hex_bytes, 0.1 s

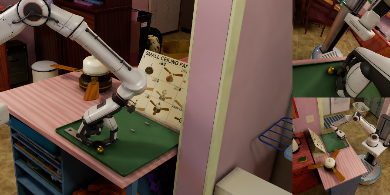R -141 757 1171, 0 100 0, -100 0 -7, 16, tips 24 40 154, 24 93 156, 9 63 93, -14 58 83, -30 58 75. Base. Camera 765, 2 42 91, 100 -6 0

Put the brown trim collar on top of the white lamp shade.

7F4800788800800800FD9800800800800800800800800800800800800800800800800800800
